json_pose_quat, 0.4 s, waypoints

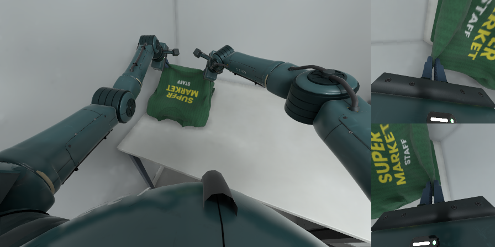R 756 28 1015, 71 28 -65, 69 -13 71, 7. L 795 237 1019, 72 -5 -69, -68 12 -72, 7. Base. Head 10 48. Camera 107 13 1353, 66 12 -74, 17 -98 0
{"right": {"position": [0.756, 0.028, 1.015], "rotation": [0.166, 0.642, 0.640, 0.387], "gripper": 0.007}, "left": {"position": [0.795, 0.237, 1.019], "rotation": [0.279, -0.602, 0.695, -0.276], "gripper": 0.007}, "base": [0.000, 0.000, 0.000], "head": [0.175, 0.839]}

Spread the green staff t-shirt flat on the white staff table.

{"right": {"position": [0.732, 0.026, 1.014], "rotation": [0.161, 0.638, 0.646, 0.386], "gripper": 0.006}, "left": {"position": [0.768, 0.236, 1.018], "rotation": [0.280, -0.606, 0.692, -0.275], "gripper": 0.006}, "base": [0.022, 0.008, -0.010]}
